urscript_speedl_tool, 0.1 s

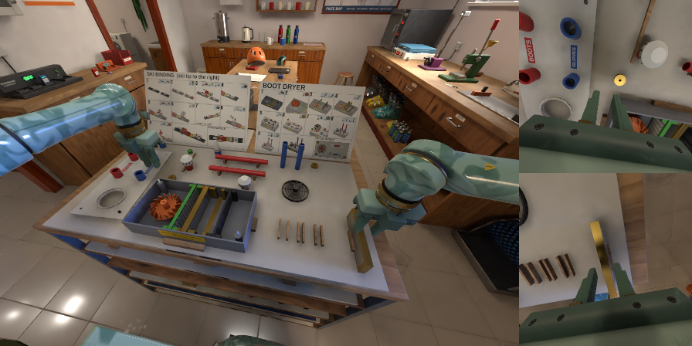R 267 402 214, -1 100 0, 98 1 -17, 31. L -366 387 447, 0 100 0, 98 0 -18, 22. Base. Camera 494, 0 70 72, 100 0 0

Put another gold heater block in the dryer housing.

speedl(in_tool([0.003, 0.005, 0.072, 0.00, 0.00, 0.00]), a=5) # right
rq_move(184) # right
speedl(in_tool([0.000, 0.000, 0.000, 0.00, 0.00, 0.00]), a=5) # left
rq_move(203) # left
set_base([0.000, 0.000, 0.00])
